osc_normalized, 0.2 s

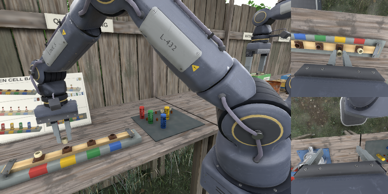R 279 -280 265, 0 0 -100, 0 100 0, 110. L 421 561 83, -1 0 -100, 1 100 0, 19. Base. Camera -71 500 339, 85 -44 -28, -47 -88 -3

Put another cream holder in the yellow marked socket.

[0.000, 0.000, 0.000, 0.000, 0.000, 0.000, -1.00, 0.000, 0.003, -0.038, 0.000, 0.000, 0.000, 0.70, 0.000, 0.000, 0.000]
